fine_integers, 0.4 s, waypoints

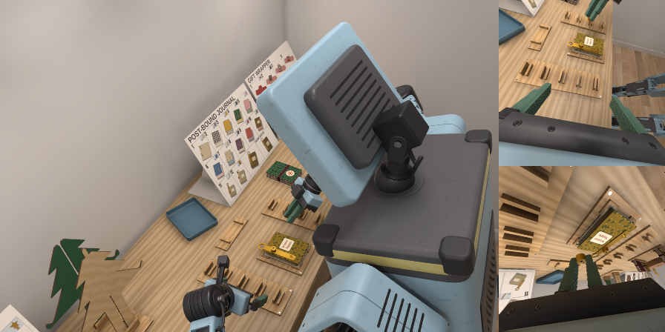R 380 -217 91, 40 47 -79, -71 71 6, 16. L 366 105 133, 0 -70 -71, -100 0 1, 110. Base. Camera 3 605 1056, 41 -66 -64, -88 -47 -7
38003,-21683,9100,-9415,23387,4003,1570,36640,10548,13260,17692,-17617,7144,11000,0,0,0

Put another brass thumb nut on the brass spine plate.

33103,-14446,8225,-11376,22361,4397,0,36653,10557,13267,17692,-17616,7148,11000,1,2,0
